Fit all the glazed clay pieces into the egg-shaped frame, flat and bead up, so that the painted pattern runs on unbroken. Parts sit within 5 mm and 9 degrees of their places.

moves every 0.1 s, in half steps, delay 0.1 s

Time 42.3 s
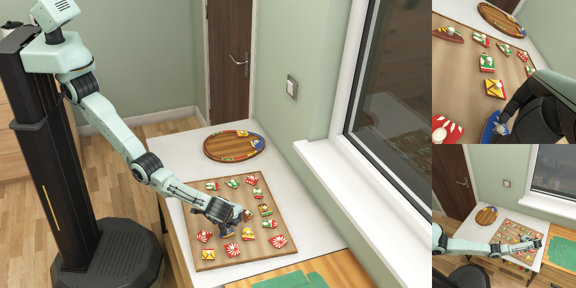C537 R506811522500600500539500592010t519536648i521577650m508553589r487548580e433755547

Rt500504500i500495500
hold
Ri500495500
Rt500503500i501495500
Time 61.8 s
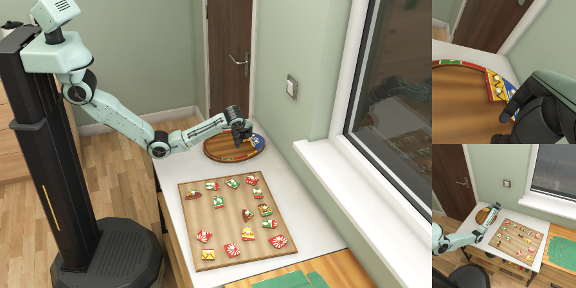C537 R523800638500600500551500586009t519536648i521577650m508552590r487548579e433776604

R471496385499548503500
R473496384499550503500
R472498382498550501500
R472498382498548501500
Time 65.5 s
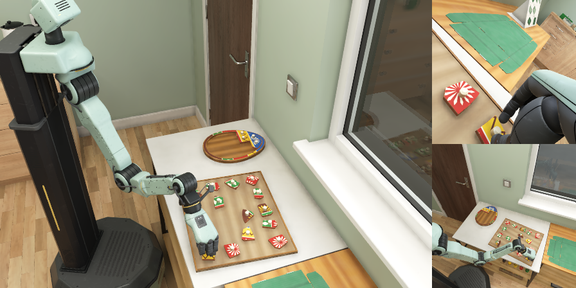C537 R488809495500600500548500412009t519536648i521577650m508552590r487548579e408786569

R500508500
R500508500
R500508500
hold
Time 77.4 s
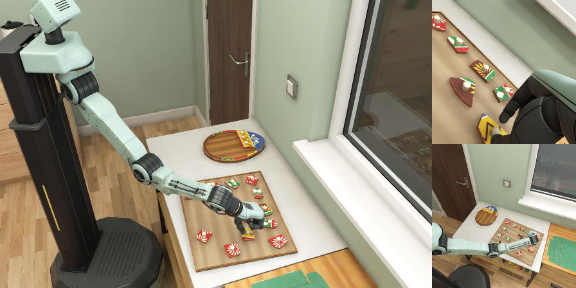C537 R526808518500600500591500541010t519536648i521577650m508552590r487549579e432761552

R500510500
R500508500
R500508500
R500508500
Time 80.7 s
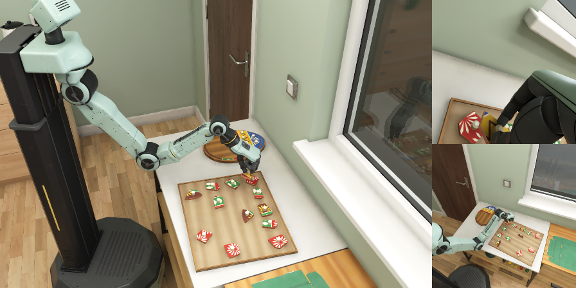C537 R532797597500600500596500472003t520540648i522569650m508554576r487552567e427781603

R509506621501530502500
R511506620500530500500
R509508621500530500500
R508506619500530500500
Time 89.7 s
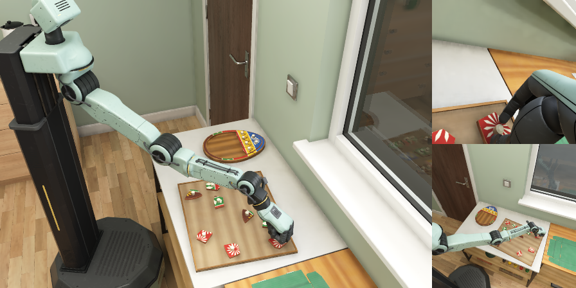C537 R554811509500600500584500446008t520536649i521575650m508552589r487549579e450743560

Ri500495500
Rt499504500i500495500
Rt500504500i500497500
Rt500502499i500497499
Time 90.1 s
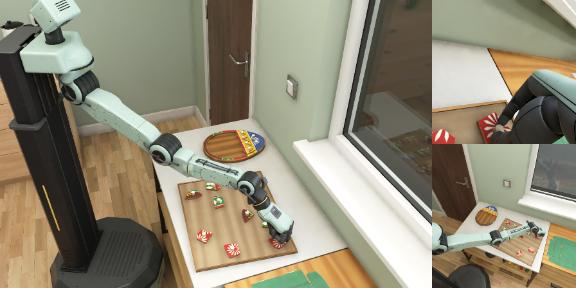C537 R554811509500600500584500446003t519540649i521571651m508552589r487549579e450743560

Rt501506498i501494498m500500497r500500498
Rt501509497i502490497m500500496r500500496
R500482500
R498458501t501510497i501490497m500500496r500500496
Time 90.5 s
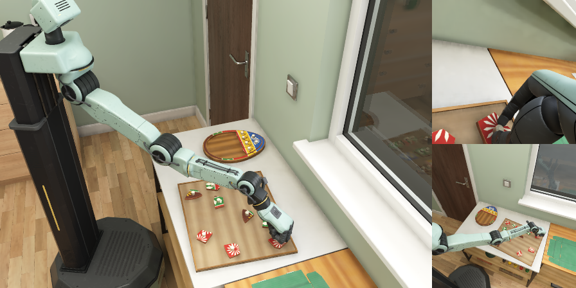C537 R554810509500600500584500446001t520541648i522570650m508552586r487549576e450744560

R498450510m500500496r500500497
R494458523500502500500m500500496r500500497
R490470547m500500496r500501497
R484482571501504502500
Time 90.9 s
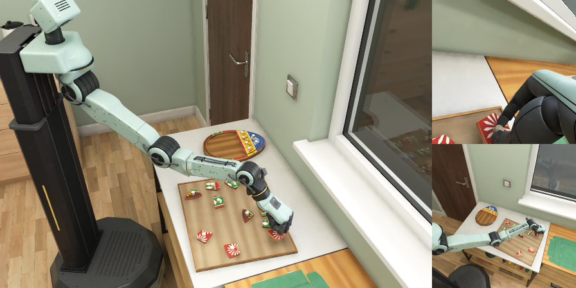C537 R553800515501600500583499445001t519541648i521570650m508552581r487549572e447751564

R480488593501506502500m500500496r500501497
R476492608500506500500
R473494616501506502500m500501497r500501497
R472494622501506502500
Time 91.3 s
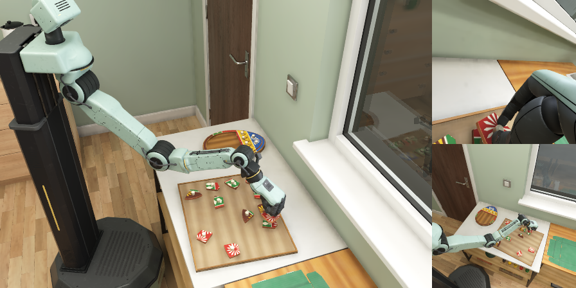C537 R548798537501600500581499441001t519541648i521570650m508553577r487550569e441764577

R473494623501506502500
R473496623501506502500
R473496623501506502500
R473498623501506502500
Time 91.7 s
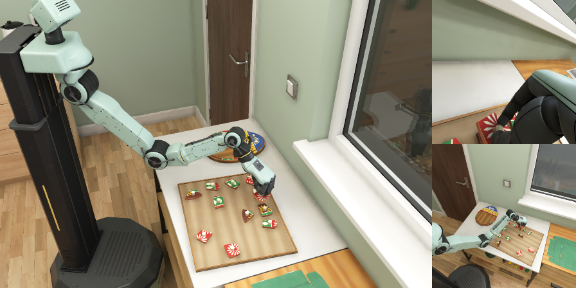C537 R541797564501600500578499437002t519541648i521570650m508554576r487551568e436773591

R473498623501508502500
R474498623501508502500
R475498624501506502500
R473500623502506504500
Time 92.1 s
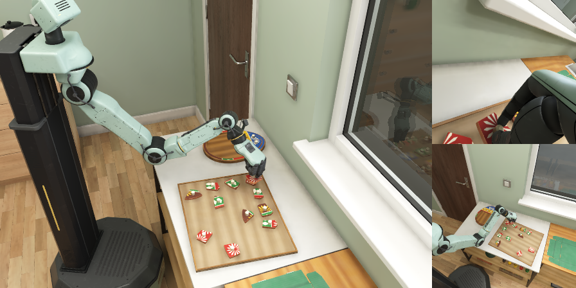C537 R535796591501600500574499433002t519541648i521570650m508554576r487551568e432777604

R473502623501506502500
R473502623501506502500
R473502623501506502500
R473502621501506502500
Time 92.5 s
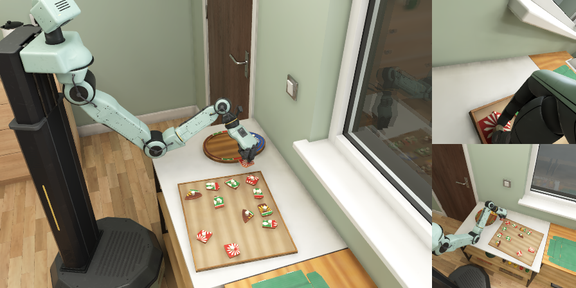C537 R529797618501600500571499429002t519541648i521570650m508554576r487551568e429777617

R473504621501506502500
R472504622501506502500
R472504622500506500500
R472506622500506500500
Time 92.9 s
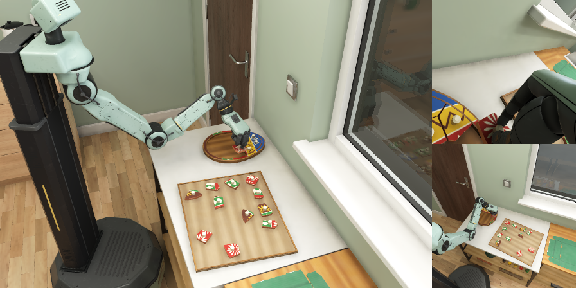C537 R523798645500600500567499426002t519541648i521570650m508554576r487551568e428775630

R473506621501506502500
R473506619501506502500
R476506608502506499500
R479504591502506499500
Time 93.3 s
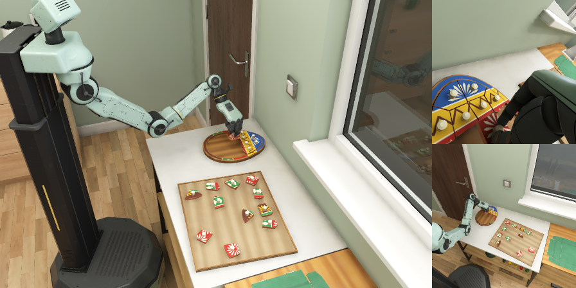C537 R517799670501600499563499422002t519541648i521570650m508554576r487551568e428768644

R484508566t502510498r500501500
R489514541
R495526521
R498536505501500502500
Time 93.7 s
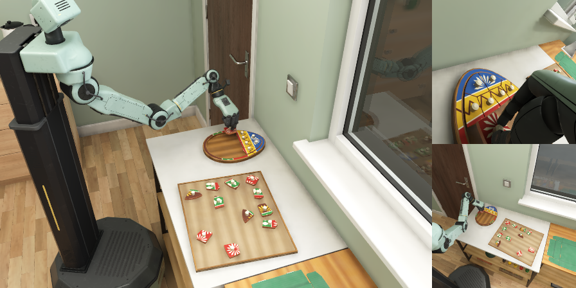C537 R515803681500600500562499421002t520541649i521570650m508554576r487552568e427765649

R500530500
hold
hold
hold
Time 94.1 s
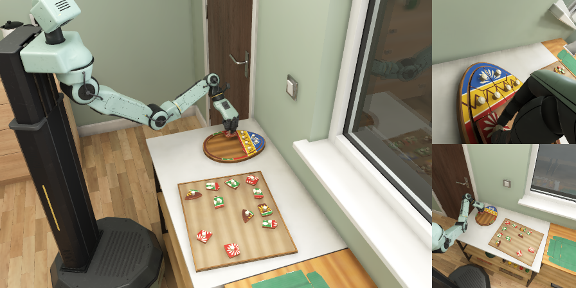C537 R514807681500600500562500421002t520541649i521570650m508554576r487552568e427765649

hold
R500502500
hold
R499504503
R499506503
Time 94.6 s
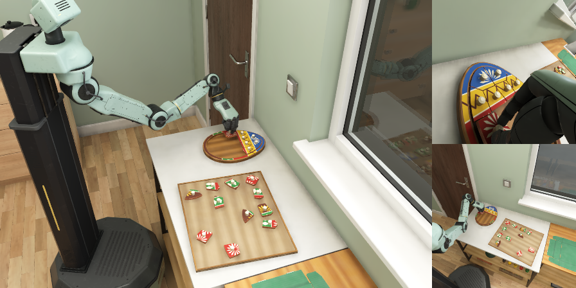C537 R514807681500600500562500421002t520541649i521570650m508554576r487552568e427765649

R500506500
R500506500
R502508499
R502508499
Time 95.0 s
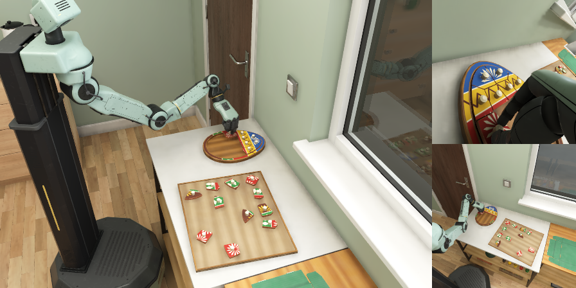C537 R514809682500600500562500421002t520541649i521570650m508554576r487552568e427765649

R500506500
hold
hold
R500502500t501506498i501494498
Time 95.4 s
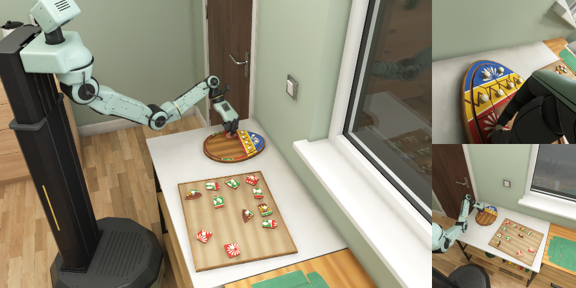C537 R515810681500600500562500421004t520540649i521571651m508554576r487552568e427765649

Rt500501500i500498500
Rt500499500i500501500
hold
Rt500499500i500501500
Rt500499500i500501500
Rt500496500i499504500
Rt500495499i499506499m500501504r500498504
Rt500497500m500500505r500497507
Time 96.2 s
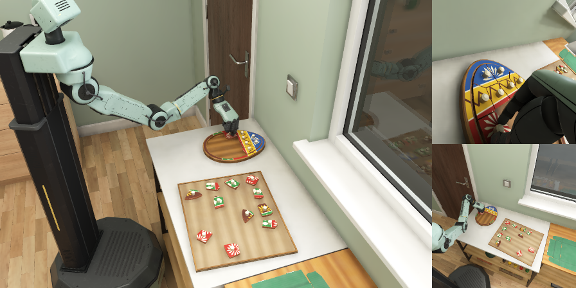C537 R515810681500600500562500421009t519536649i521575650m508554577r487551568e427766649

Rt500499500i500502500m500497507r500497508
R500494500m500499507r500499507
R500478500m500501505r500500505
R500466496m499501505
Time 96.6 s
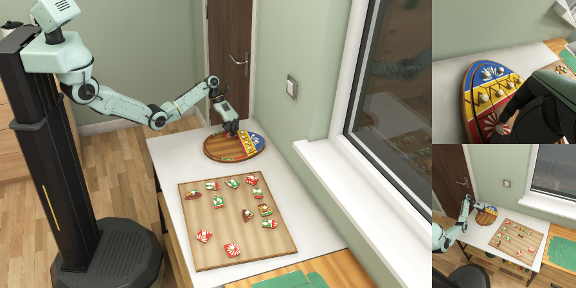C537 R515808682500600500562500421011t519535649i521577650m508553586r487548578e427765649

R497466486
R494474470r500500501
R490482445500500500500m500500501
R487486421m500500501
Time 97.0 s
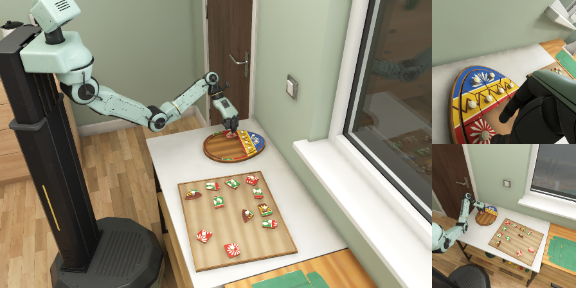C537 R513802675500600500562500421011t519535649i521577650m508552589r487548580e426769645

R482490402
R480492389
R477496384
R477496384
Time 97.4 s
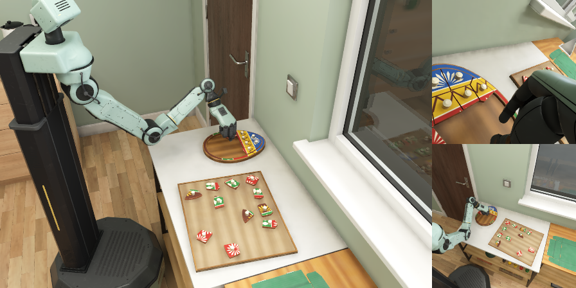C537 R509800651500600501562500422011t519535649i521577650m508552589r487548580e420779632

R477496384498498501500
R478494386
R478496386
R479498383
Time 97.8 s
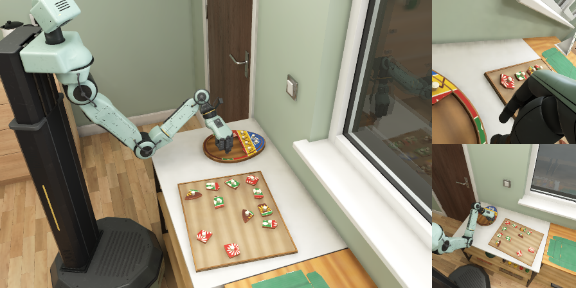C537 R504799626500600501563500422011t519535649i521577650m508552589r487548580e414787619

R479498383
R478498386
R478498386
R477500384
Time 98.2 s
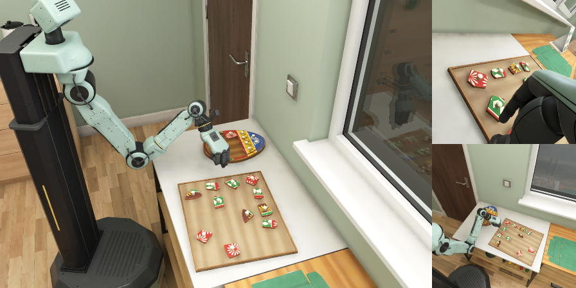C537 R499799600500600501563500422011t519535649i521577650m508552589r487548580e408791608

R477502384
R478502386499498498500
R478502386
R478502386498500501500
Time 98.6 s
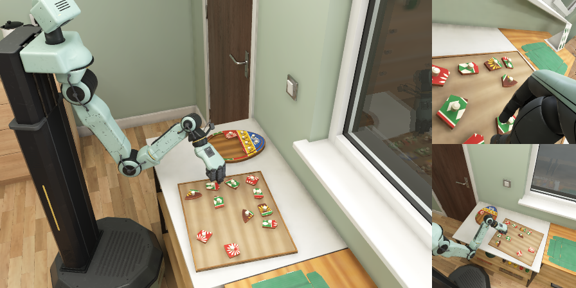C537 R494799574500600501564500423011t519535649i521577650m508552589r487548580e403793598

R477504384498500501500
R477506384
R478506386
R480506385
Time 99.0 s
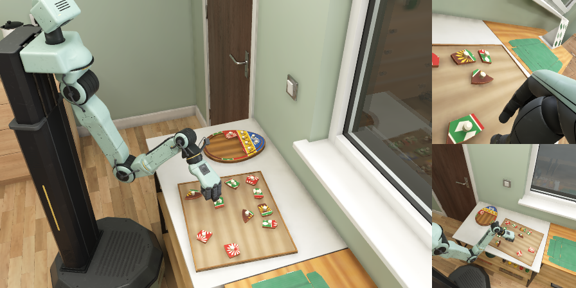C537 R490800549500600501564501423011t519535649i521577650m508552589r487548580e401793590

R480506385497500499500
R478506390
R481506404
R486506424
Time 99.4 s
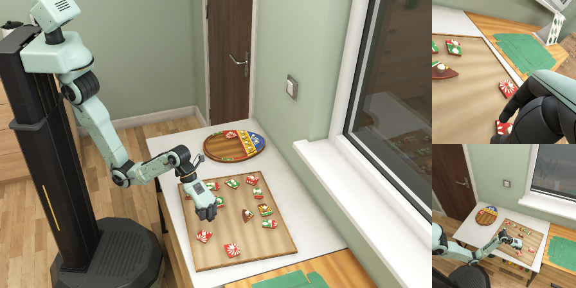C537 R485802525500600501564500423011t519535649i521577650m508552589r487548580e401792581

R490508449
R495510471
R498516487
R499520498
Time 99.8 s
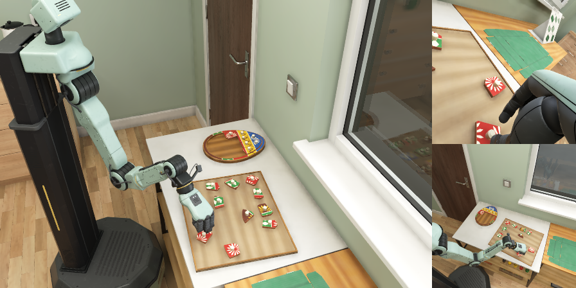C537 R484804517500600500564500423011t519535649i521577650m508552589r487548580e400792579

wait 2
R500500500
hold
R500502500
R500504500
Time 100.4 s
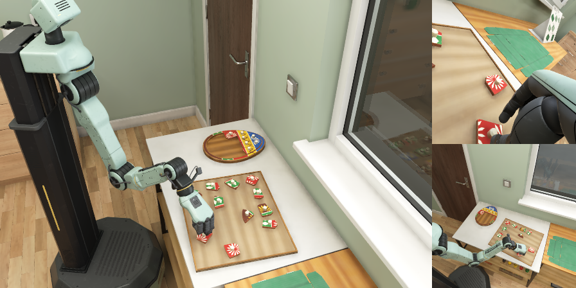C537 R484806517500600500564500423011t519535649i521577650m508552589r487548580e399792579

R498508501
R499510503
R501510502
R502508499
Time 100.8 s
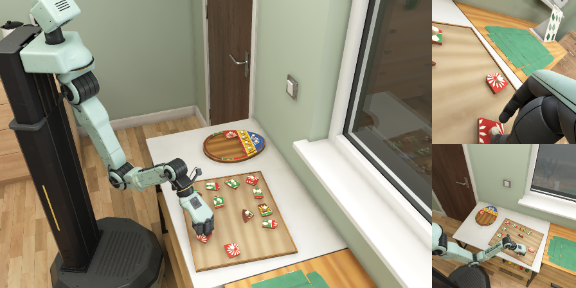C537 R483808517500600500564500423011t519535649i521577650m508552589r487548580e398792580

R500508500
R500508500
R500510500
R500510500
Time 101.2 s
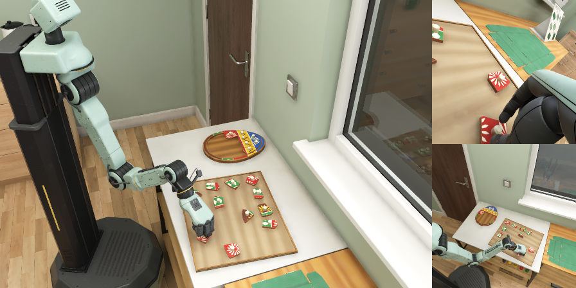C537 R484810517500600500564500423011t519535649i521577650m508552589r487548580e398793580

R500508500
R500504500
hold
hold
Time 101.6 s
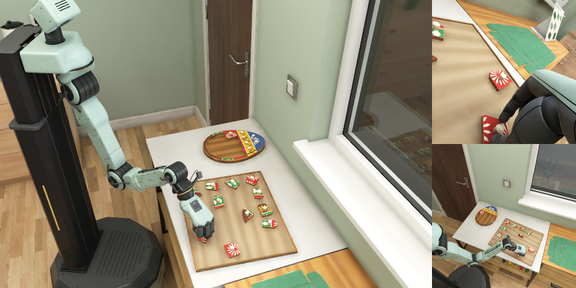C537 R484811517500600500564500423011t519535649i521577650m508552589r487548580e397793581

Rt500503500i500497500
Rt500505500i500495500
Rt500505500i500494500
Rt500505500i501494500
Rt500505500i501494500
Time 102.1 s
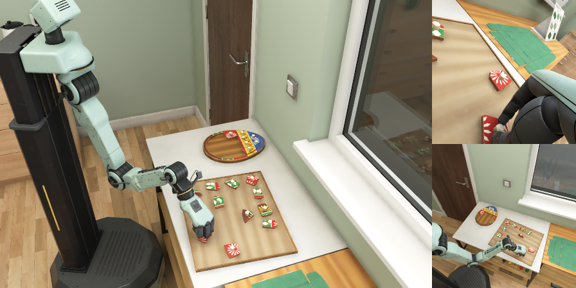C537 R484811517500600500564500423003t520540649i521572651m508552589r487548580e397793581

Rt500503499i500496499
Rt501506497i501493497m500500497r500500498
Rt501510496i502490496m500500496r500500496
R500494500
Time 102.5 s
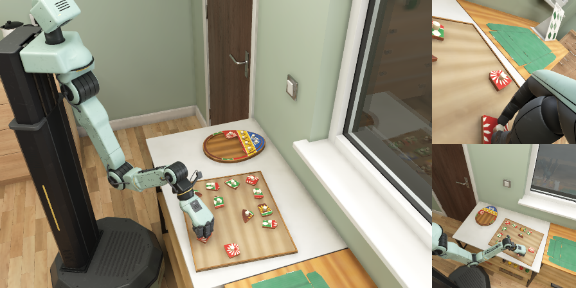C537 R484811517500600500564500423002t520541648i522570650m508553587r487548578e397793581

R500472500m500500496r500500496
R502454504m500500496r500500497
R503452514500498500500r500500497
R506462530500496500500m500500496r500501497
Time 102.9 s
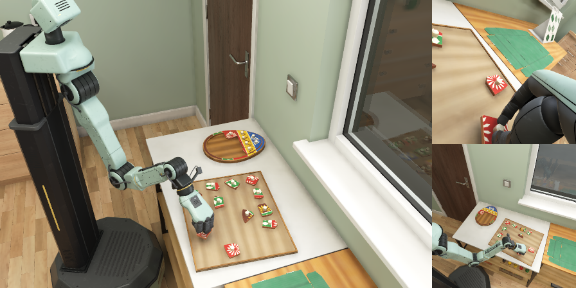C537 R484803519500600500564500424002t520541648i522570650m508553582r487548573e400792579

R514472554500492500500
R518482576501490502500m500500496r500501497
R523490598501486502500
R527492612500484500500m500501497r500501497
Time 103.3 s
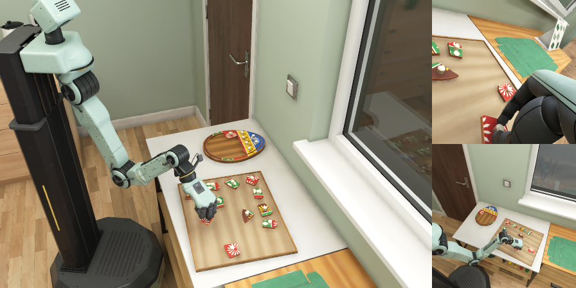C537 R488799534500600499570500429002t520541648i522570650m508553578r487550570e401792584

R527492616502484499500
R527492616502484499500
R527494616501484502500r500501499
R529496615501484502500
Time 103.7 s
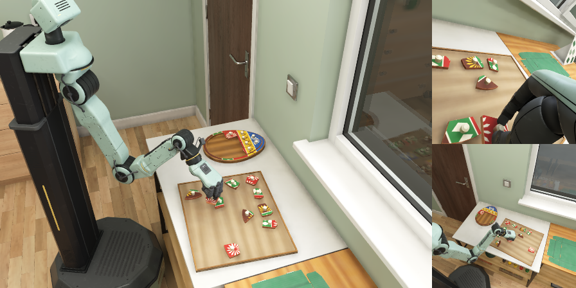C537 R494797560500600499578499438002t520541648i522570650m508554576r487551568e402793592

R529496615502484499500
R527498616502482499500
R527498616503482501500
R527498616503484501500
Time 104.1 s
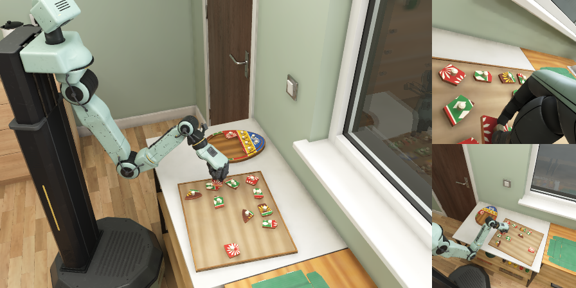C537 R500797586500600499586500448002t520541648i522570650m508554576r487551567e404793600

R529500615502484499500
R529500615502484499500
R527502616502484499500
R526502614502484499500t502510498
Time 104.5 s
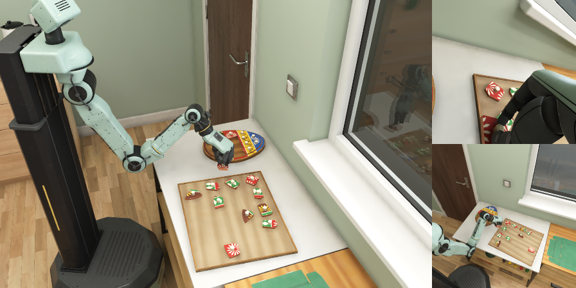C537 R506797612500600499591500459002t520541648i522570650m508554576r487551567e408791608

R526504614502484499500
R529504615502482499500
R527504616502482499500
R526506614502484499500
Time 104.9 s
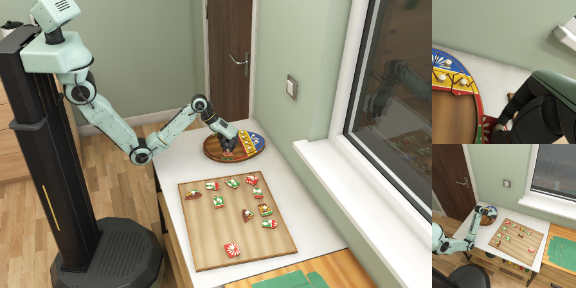C537 R512798637500600499596500471002t520541649i522571650m508554576r487551567e414787617

R528506614502484499500
R526506610502484499500
R523506596502486499500
R518508576502490499500
